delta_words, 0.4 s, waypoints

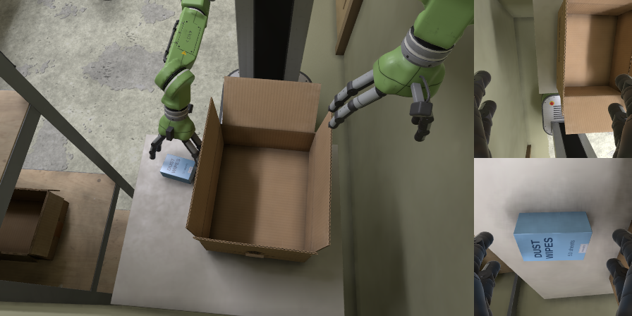R -206 896 400, -12 91 -41, 96 0 -29, 126, tips 18 -72 147, 18 71 147, -18 71 147, -18 -71 147. L 220 531 302, -11 98 -14, -99 -9 14, 126, tips 18 74 147, 18 -74 147, -18 -74 147, -18 74 147. Camera 957, -4 91 40, 100 4 0

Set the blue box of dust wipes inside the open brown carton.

R left 4 down 32 near 15 tipaway 0 close 32t500514500i500479500m500479500r500520500 L right 0
